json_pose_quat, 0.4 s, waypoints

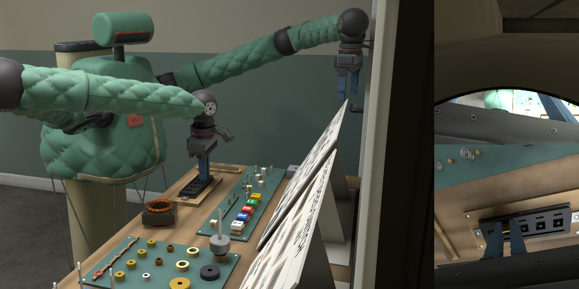R 578 -219 37, -2 5 -100, 23 -97 -6, 11. L 881 124 246, 0 0 -100, 0 -100 0, 110. Camera 1259 -1222 491, -51 81 -29, 85 53 -1
{"right": {"position": [0.578, -0.219, 0.037], "rotation": [0.029, -0.993, -0.115, 0.009], "gripper": 0.011}, "left": {"position": [0.881, 0.124, 0.246], "rotation": [0.002, -1.000, 0.000, 0.001], "gripper": 0.110}}

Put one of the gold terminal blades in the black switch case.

{"right": {"position": [0.578, -0.217, 0.028], "rotation": [0.000, -0.993, -0.115, 0.008], "gripper": 0.009}}
